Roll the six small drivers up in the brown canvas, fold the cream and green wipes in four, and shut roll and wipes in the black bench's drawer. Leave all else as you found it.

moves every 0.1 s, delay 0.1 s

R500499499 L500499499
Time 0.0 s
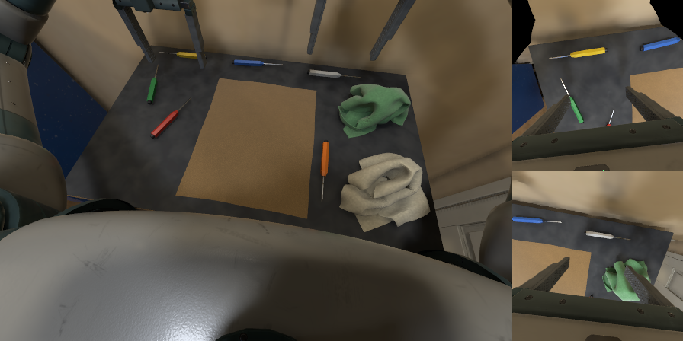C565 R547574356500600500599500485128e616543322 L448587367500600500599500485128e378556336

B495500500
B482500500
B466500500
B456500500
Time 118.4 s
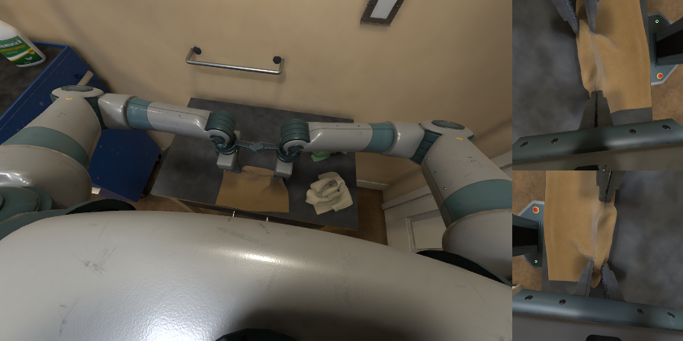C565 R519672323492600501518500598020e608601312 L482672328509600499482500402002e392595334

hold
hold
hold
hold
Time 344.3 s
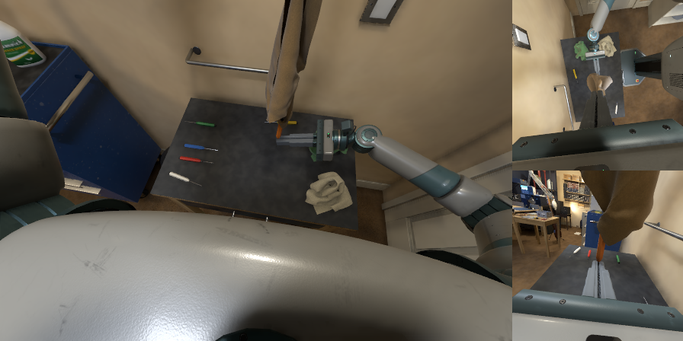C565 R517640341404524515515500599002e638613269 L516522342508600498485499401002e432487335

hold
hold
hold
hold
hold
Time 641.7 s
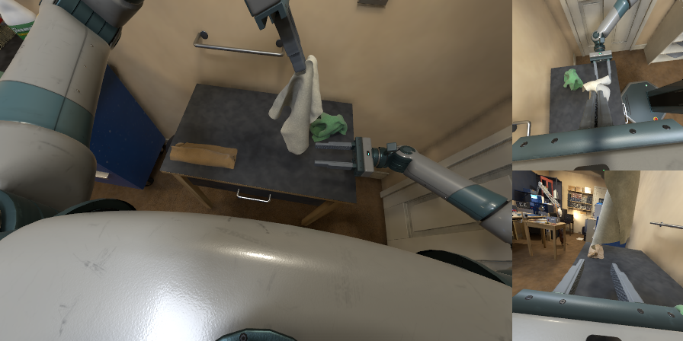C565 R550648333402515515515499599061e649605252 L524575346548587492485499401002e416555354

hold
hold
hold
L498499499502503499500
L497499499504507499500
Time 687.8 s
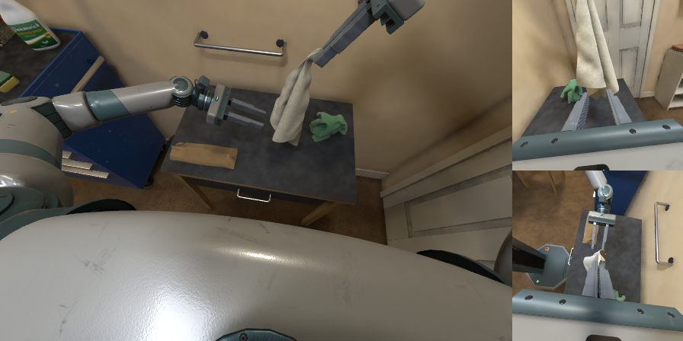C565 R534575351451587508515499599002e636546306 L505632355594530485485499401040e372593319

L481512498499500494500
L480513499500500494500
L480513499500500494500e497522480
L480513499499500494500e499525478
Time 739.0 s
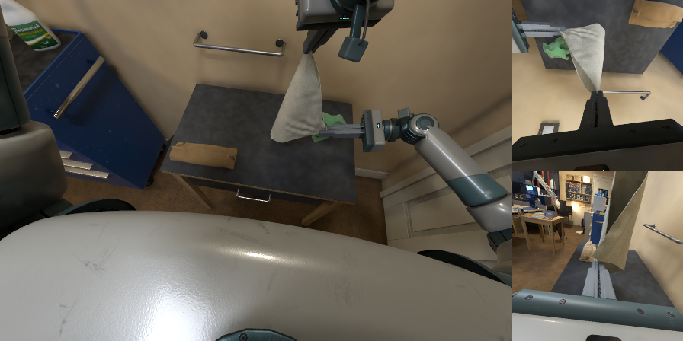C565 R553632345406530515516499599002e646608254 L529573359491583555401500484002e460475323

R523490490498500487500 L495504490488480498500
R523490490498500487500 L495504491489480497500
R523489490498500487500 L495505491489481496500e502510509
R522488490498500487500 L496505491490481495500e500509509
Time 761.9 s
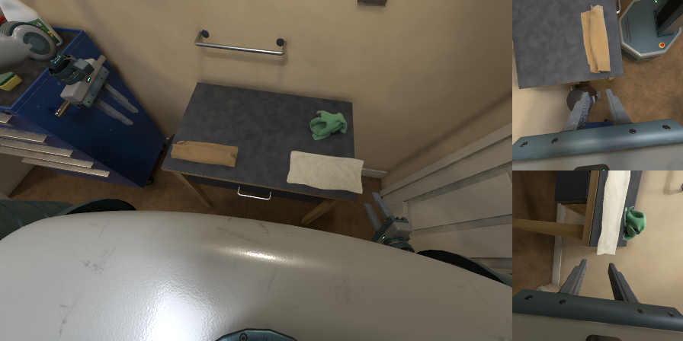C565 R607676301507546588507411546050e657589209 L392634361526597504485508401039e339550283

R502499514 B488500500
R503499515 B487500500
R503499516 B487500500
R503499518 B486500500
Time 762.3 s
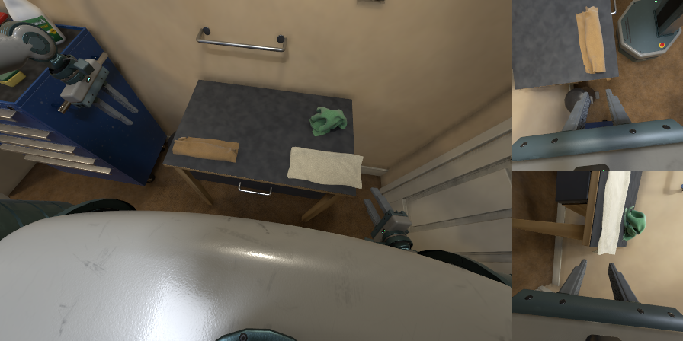C565 R608676306507546589507411546050e657590211 L392634361526597504485508401039e340550284

R503499519 B484500500
R503499519 B484500500
R503499518 B484500500
R503500519 B484500500
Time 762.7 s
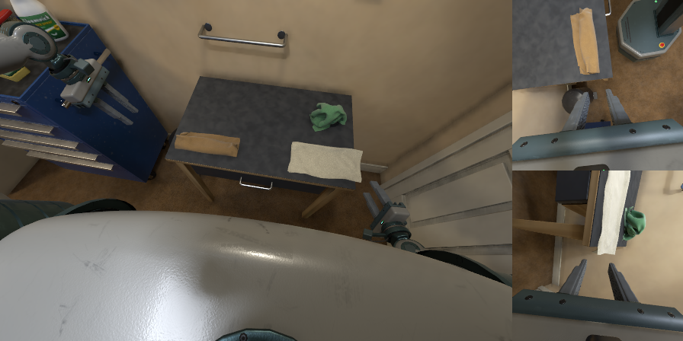C565 R609676313507546589507411545050e657592213 L392634361526597504485508401039e340550285

R504500520 B484500500
R503500519 B485500500
R503499518 B486500500
R503499517 B486500500
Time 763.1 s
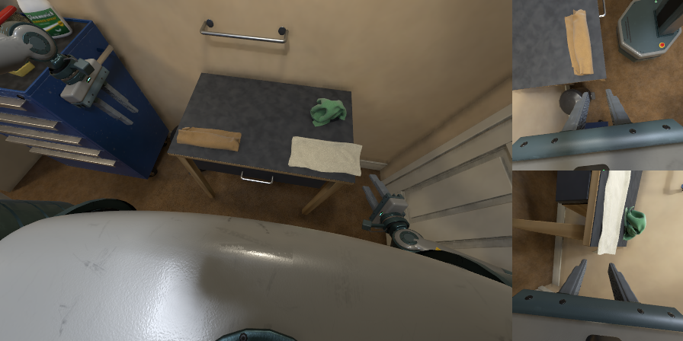C565 R610676320507546589507411546050e656594215 L392634361526597504485508401039e340550284

R503499516 B487500500
R503499514 B489500500
R502499512 B490500500
R502499511 B491500500
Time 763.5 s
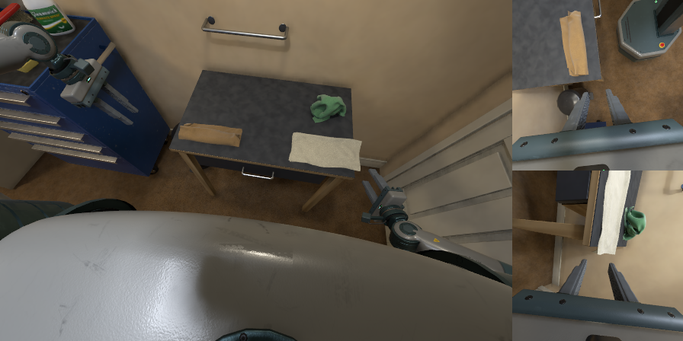C565 R611676326507546589507411545050e656596217 L392634361526597504485508401039e339550284

R501499508 B493500500
R501499506 B495500500
R501500504
R501500502
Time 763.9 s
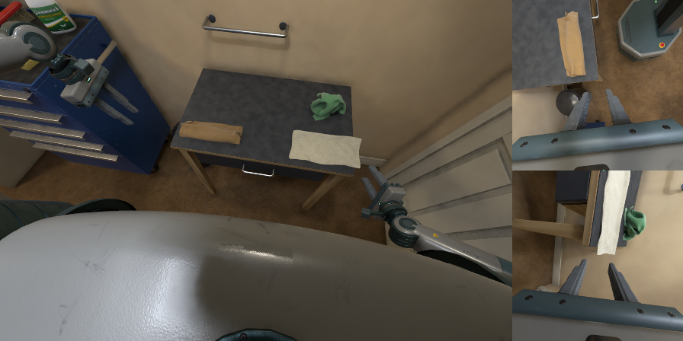C565 R611676328507546589507411546050e655597218 L392634361526597504485508401039e339550284

hold
hold
hold
hold
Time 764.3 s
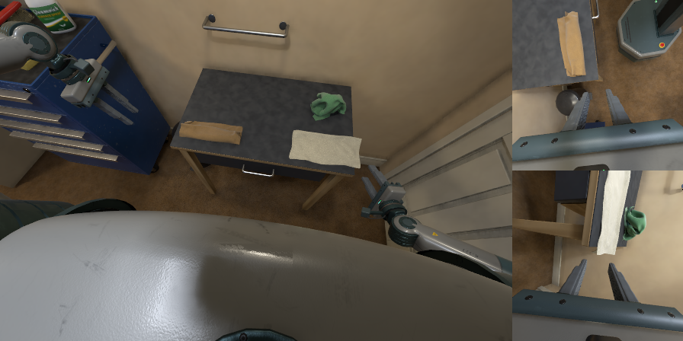C565 R611676328507546589507411546050e655597218 L392634361526597504485508401039e339550283

R499501499504501499500
R497503499508501498505
R495506498513502498500
R494508496517503497504
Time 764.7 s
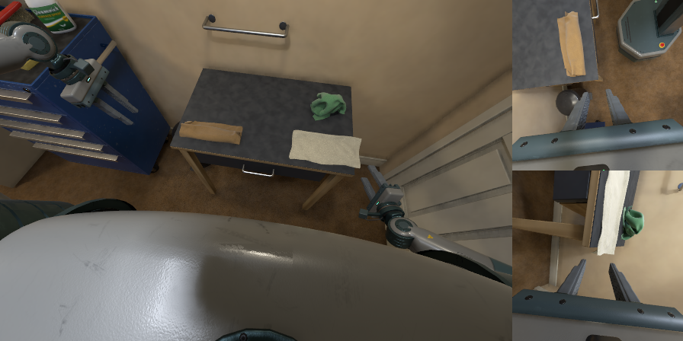C565 R610677328509539592506408539055e653602216 L392634361526597504485508401039e339550283

R493509495519503496500
R492509494520504496503
R491509494520504496500
R491509494519503496500
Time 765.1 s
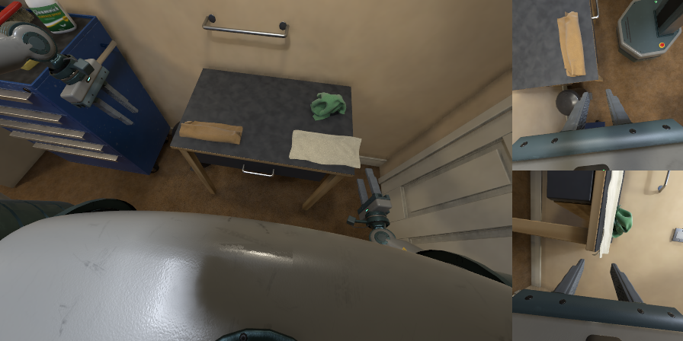C565 R608680327514517597503402517060e642616211 L392634361526597504485508401039e339550284

R493507495516502497500
R494505496513502498500
R496503497
hold
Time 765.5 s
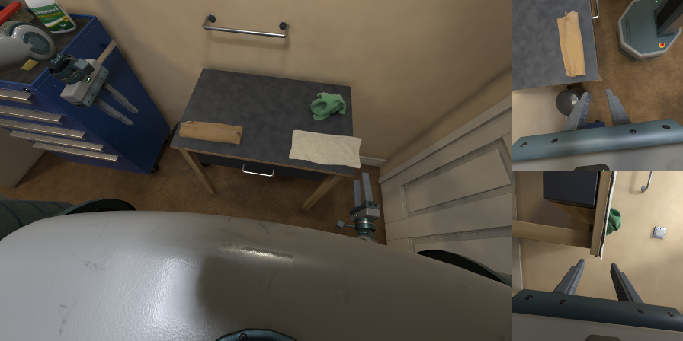C565 R606682326516502599500400502060e636623210 L392634361526597504485508401039e340550284

hold
hold
R501499507
R502499516
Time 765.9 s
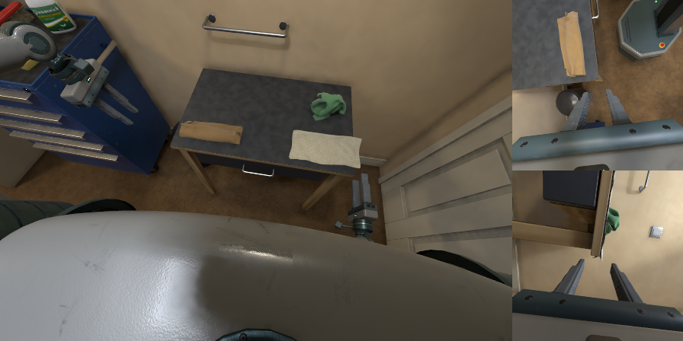C565 R606682326517500599500400500060e634625210 L392634361526597504485508401039e340550284

R502499526
R503500531
R503500531
R504499529
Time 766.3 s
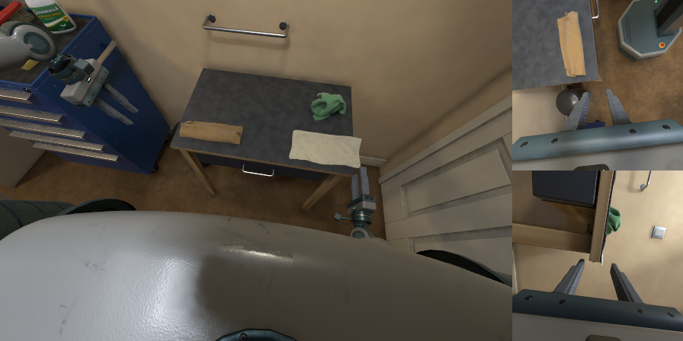C565 R606682336517500599500400500060e632628215 L392634361526597504485508401039e340550284

R504499526
R505499525
R505499525
R505499525
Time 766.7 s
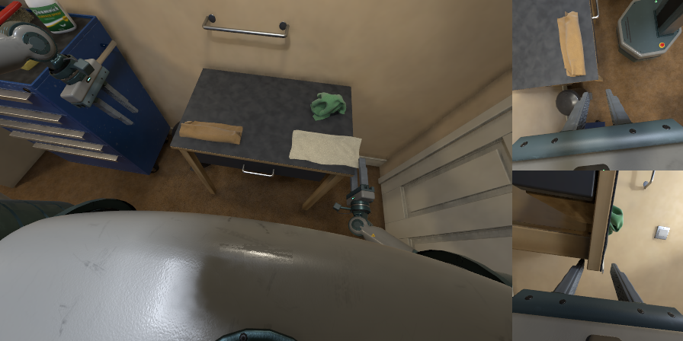C565 R608682345517500599500400500060e631630221 L392634361526597504485508401039e340550283

R505499525
R505500523500500500500e498503519
R504499519
R503500514
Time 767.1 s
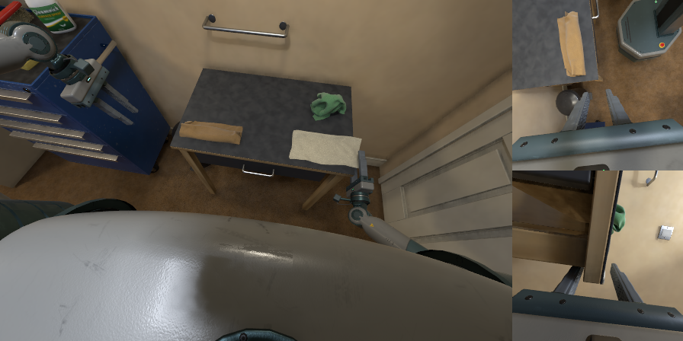C565 R609682352517500599500400500060e630632225 L392634361526597504485508401039e340550283

R502499508
hold
hold
hold
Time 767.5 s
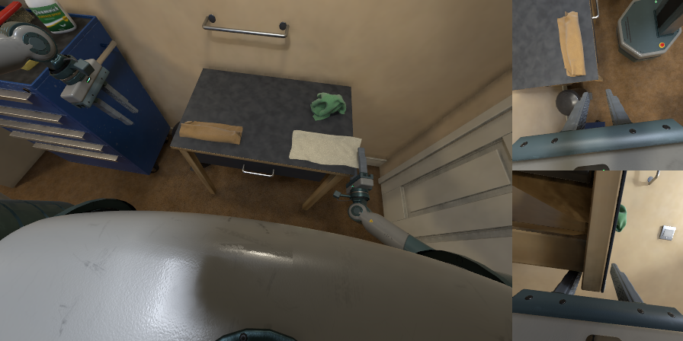C565 R610683355517500599500400500060e630632228 L392634361526597504485508401039e340550283

R501499500500500500497
hold
R501499500500500500491
hold
R500498499500500500491
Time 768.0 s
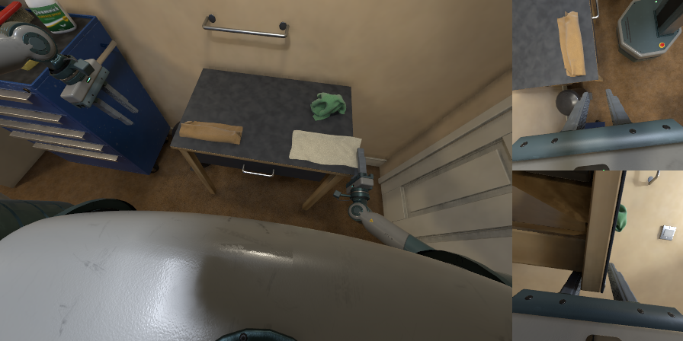C565 R610682355517500599500400500048e630632228 L392634361526597504485508401039e340550283

hold
R501498499500500500491
R501498499
R502497499500500500492
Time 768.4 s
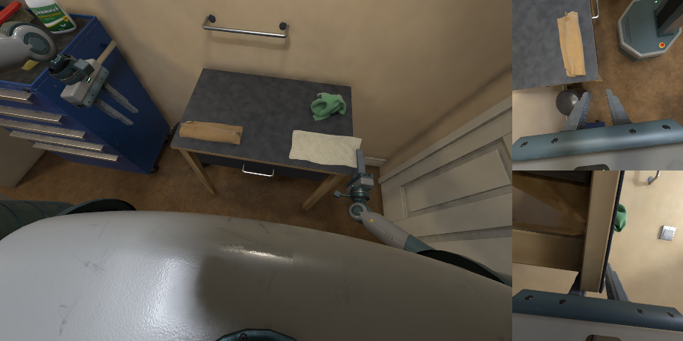C565 R610682355517500599500400500030e630632228 L392634361526597504485508401039e340550283

hold
R502497499501500500491
hold
R501497499
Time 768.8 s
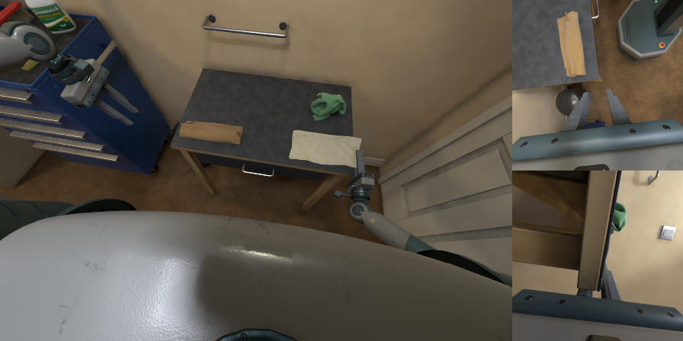C565 R610681355517500599500400500013e630631228 L392634361526597504485508401039e339550283

R501498499500500500500
R501498499500500500493
hold
R500499499500500500503
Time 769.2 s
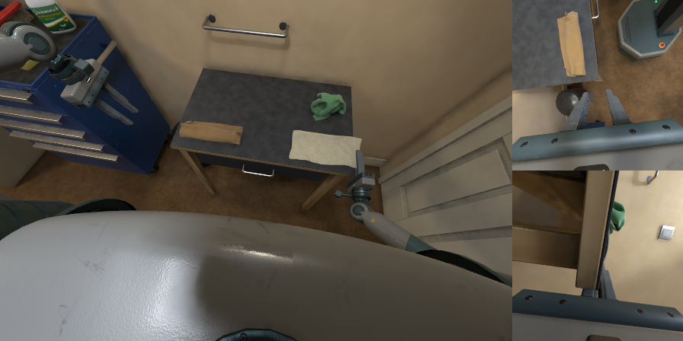C565 R610681355517500599500400500004e631631228 L392634361526597504485508401039e340550283

R500499499500500500495
hold
R500498499
hold
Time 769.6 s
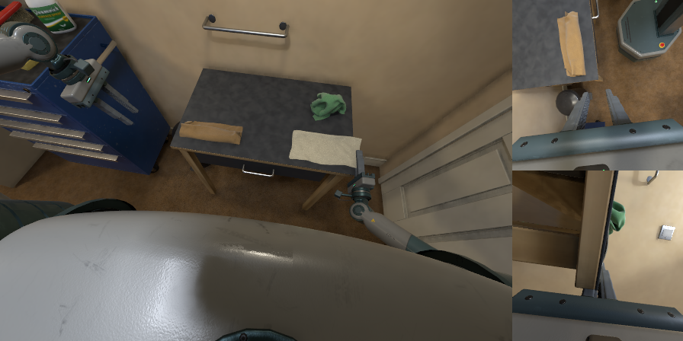C565 R610681355517500599500400500003e631631228 L392634361526597504485508401039e340550283

hold
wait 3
R500497499500500497500
R500494499499500494500
R499490499498500490500
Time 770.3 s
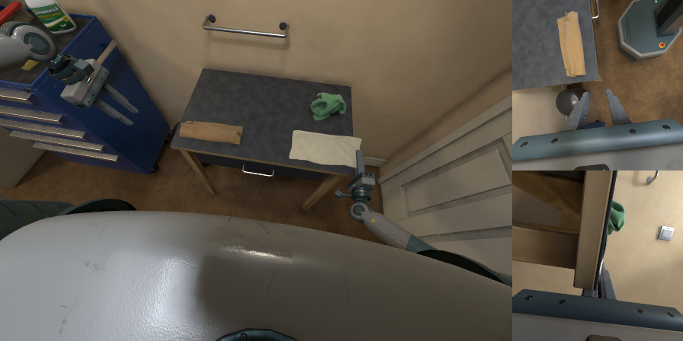C565 R610680355517500599497400500003e631631227 L392634361526597504485508401039e339550283

R499487500498500487500
R498486500498500485500
R498485499498500485500
R497485499497500484500
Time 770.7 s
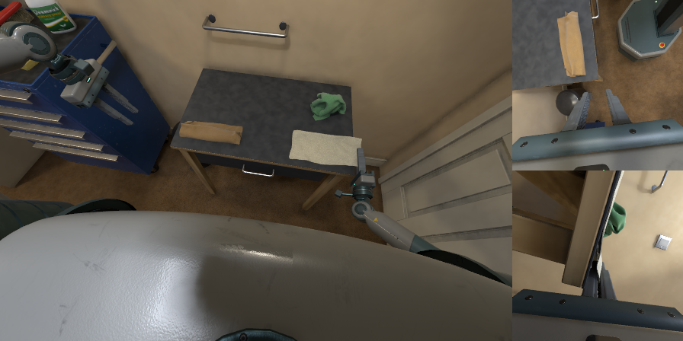C565 R609676355517500599481402503003e632629227 L392634361526597504485508401039e339550283

R496485499497500484500
R494486500498500484500
R493486501498500484500
R491486501498500484500
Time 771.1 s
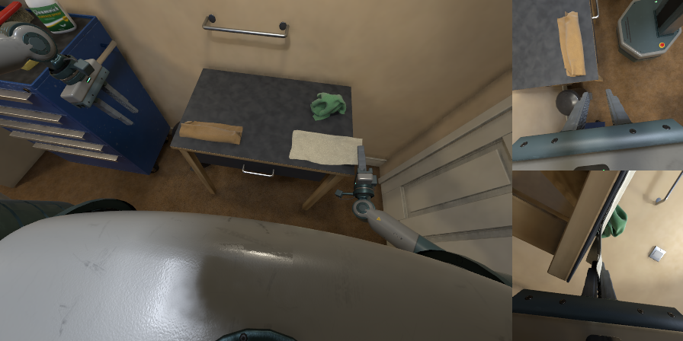C565 R608672355517500599465407506003e634628226 L392634361526597504485508401039e339550283

R490486501498500484500
R488487501497500485500
R488487501497500485500
R488487501497499484500e502499505
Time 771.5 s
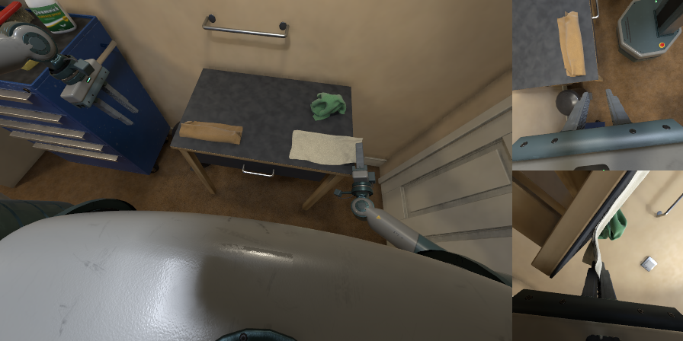C565 R604667356517500599448415509003e634628226 L392634361526597504485508401039e339550283

R488487501498499484500e502499506
R488487501498499484500e501500506
R486487501498500484500e500501506
R485485502498500484500
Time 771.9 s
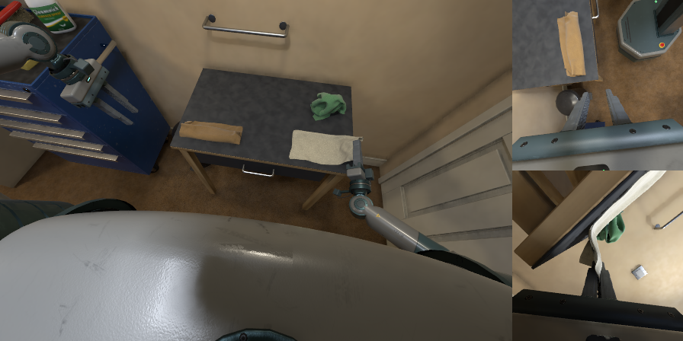C565 R599662357516500599432428511003e634628228 L392634361526597504485508401039e339550283

R483483502497500484500
R481481502497500484500
R479479502497500484500
R478478503498500485500
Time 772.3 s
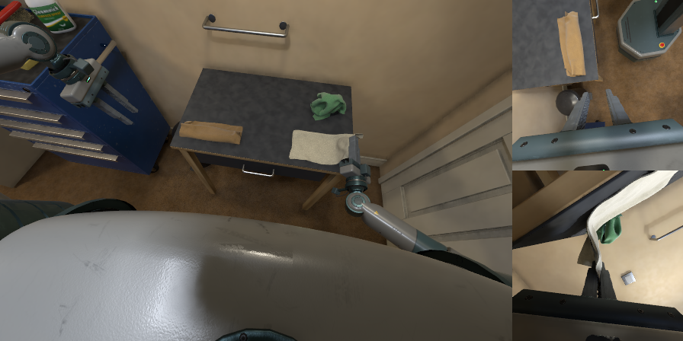C565 R593656358517500599419443514003e634628230 L392634361526597504485508401039e340550283

R477476503498500485500
R476475503498500484500
R474475503498500484500
R472473504498500484500
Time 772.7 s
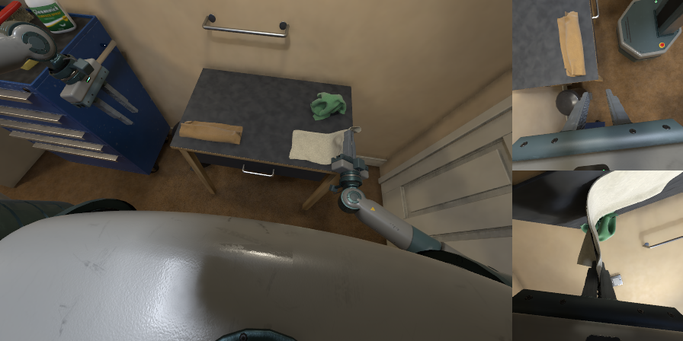C565 R586650359517500599411457515003e632630232 L392634361526597504485508401039e340550283

R471471504498499485500
R470468504498499486500
R469467504498499487500e489506524
R468467504498500488500
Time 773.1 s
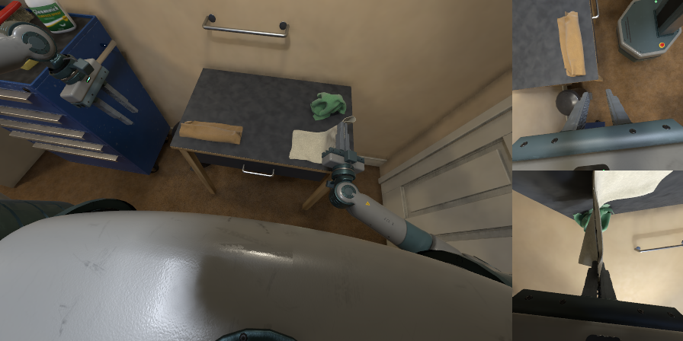C565 R576640360516500599405473516003e629632238 L392634361526597504485508401039e340550283

R469466504498500488500
R469467504498500490500
R471467503499500491500
R472468503499500492500
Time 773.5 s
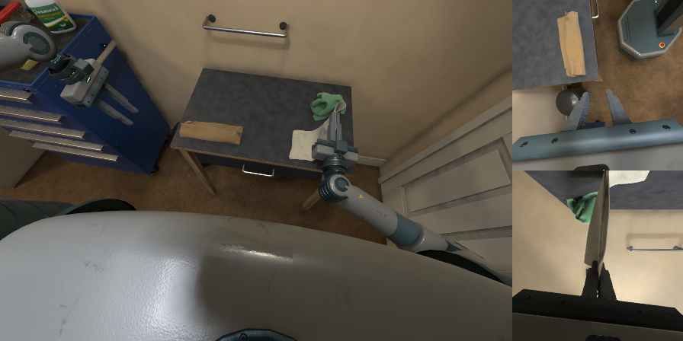C565 R565629362517500599402486516003e624635246 L392634361526597504485508401039e340550283

R473468503499500493500
R474468503499500494500
R475468503500500495500
R476469503500500496500e478504531
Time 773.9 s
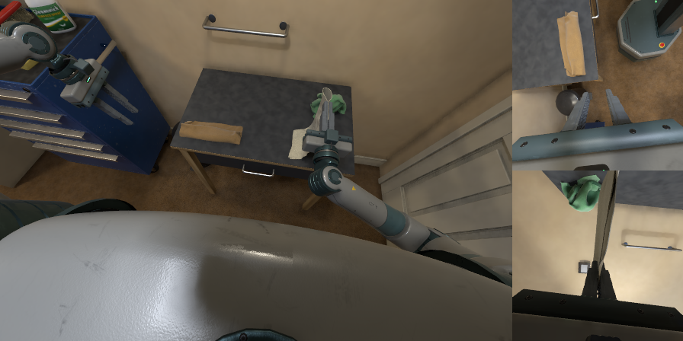C565 R556618363517500599402495517003e617639255 L392634361526597504485508401039e340550283

R477469503500500496500
R481474502499500497500
R485480501499499497500
R492488500
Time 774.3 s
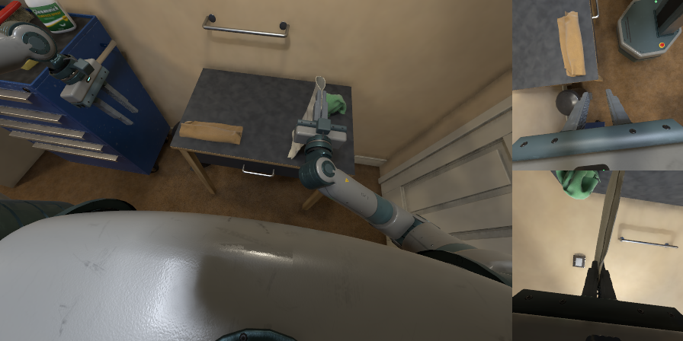C565 R548609365517500599401499517003e609640264 L393634361526597504485508401039e340550283

hold
hold
hold
hold
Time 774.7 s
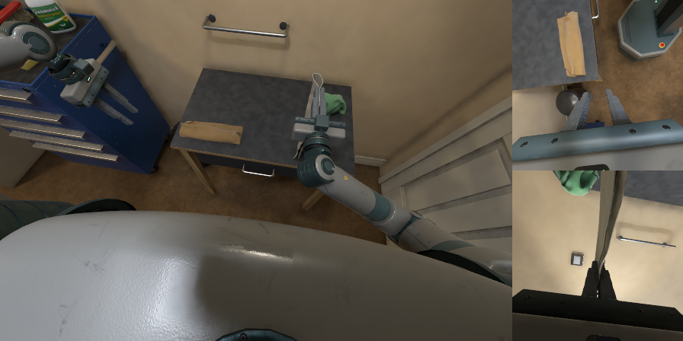C565 R547607365516500599401500516003e607640267 L393634361526597504485508401039e340550283

R500499499
hold
hold
hold
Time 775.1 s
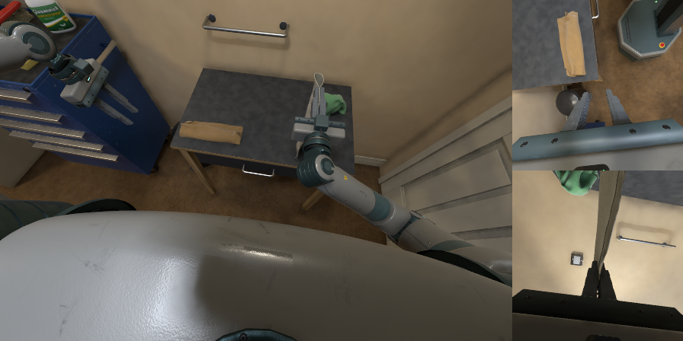C565 R546607365516500599401500516003e607640267 L393634361526597504485508401039e340550283

hold
hold
hold
hold
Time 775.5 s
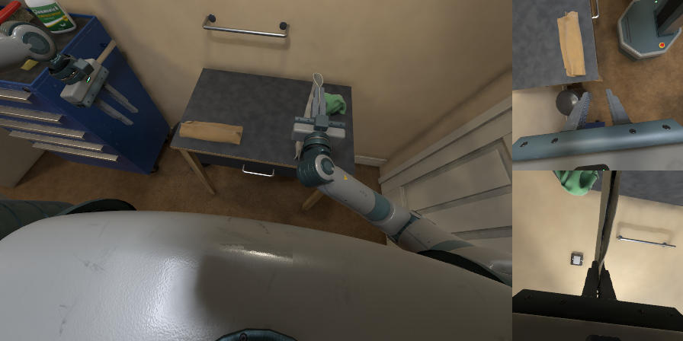C565 R546607365516500599401500516003e607640267 L393634361526597504485508401039e340550283

hold
hold
hold
hold
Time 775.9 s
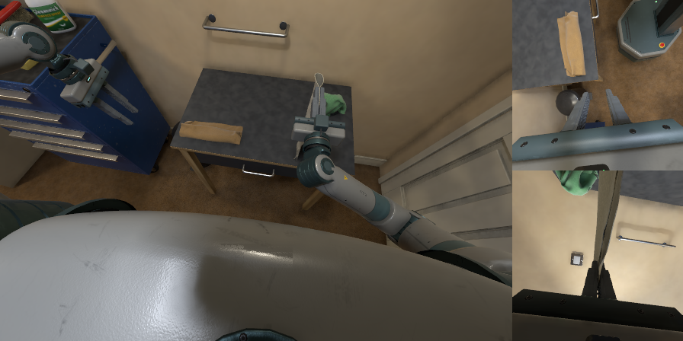C565 R546607365516500599401500516003e607640267 L393634361526597504485508401039e340550283

hold
hold
hold
hold
